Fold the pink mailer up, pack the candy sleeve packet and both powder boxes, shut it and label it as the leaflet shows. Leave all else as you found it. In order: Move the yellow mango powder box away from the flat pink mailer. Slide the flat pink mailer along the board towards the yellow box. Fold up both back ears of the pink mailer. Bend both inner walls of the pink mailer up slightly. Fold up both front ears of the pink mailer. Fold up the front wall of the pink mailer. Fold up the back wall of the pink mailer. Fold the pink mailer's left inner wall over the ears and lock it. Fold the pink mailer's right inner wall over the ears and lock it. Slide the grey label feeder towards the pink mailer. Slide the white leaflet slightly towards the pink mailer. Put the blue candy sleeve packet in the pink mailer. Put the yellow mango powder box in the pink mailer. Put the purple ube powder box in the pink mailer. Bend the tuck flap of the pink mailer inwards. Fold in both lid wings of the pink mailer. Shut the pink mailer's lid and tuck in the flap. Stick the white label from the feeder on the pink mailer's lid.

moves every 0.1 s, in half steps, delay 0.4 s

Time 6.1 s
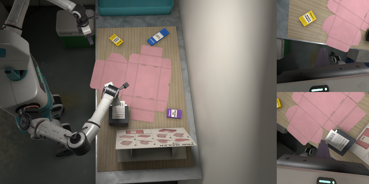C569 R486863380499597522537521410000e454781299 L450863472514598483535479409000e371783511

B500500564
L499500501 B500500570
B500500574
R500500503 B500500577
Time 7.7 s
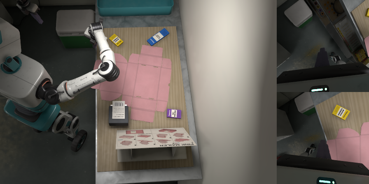C569 R454863468484598515589521458000e484781387 L364863512522598497587479455000e280783488

hold
R500500500
hold
hold
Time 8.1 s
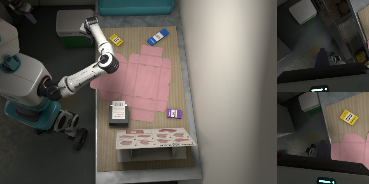C569 R448863474483598514591521464000e484781395 L356863512522598498590479461000e274783482

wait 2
B506500500
B518500501
B533500502
B545500503
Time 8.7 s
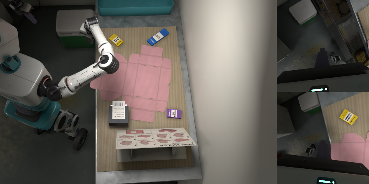C569 R448863474483598514591521463000e484781395 L356863512522598498590479461000e274783483

B554500503
B559500503
B560500503
B558500503
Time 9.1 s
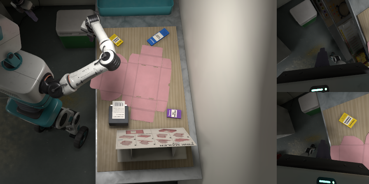C569 R451863480484598515591521464000e487781402 L358863518522598499590479461000e277783489

B553500503
B544501503
B533501502
B519500501
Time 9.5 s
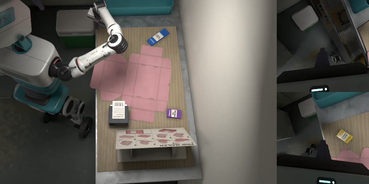C569 R460863505483598514591521465000e496781426 L367863542522598499590479462000e285783511

B507500499
B500500494
B498500485
B499500475
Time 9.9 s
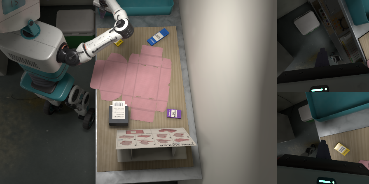C569 R466864525483598514591521465000e503781446 L373864561522598498591479463000e292783529

L503500500 B500500466
R501500499 L503500500 B501500457
R501500499 B501500449
R501500499 B501500442
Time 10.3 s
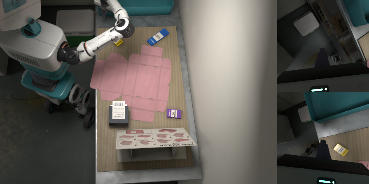C569 R468863524484598514591521464000e504781445 L376863562522598498590479461000e294783533

R501500499 L501500499 B500500436
B500500430
L501500499 B500500425
B500500422
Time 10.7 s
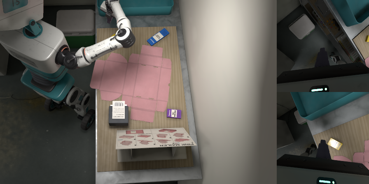C569 R479863511485598516585521452000e505781428 L393863561521598495584479450000e308783542

B500500421
B500500420
B500500420
B500500421
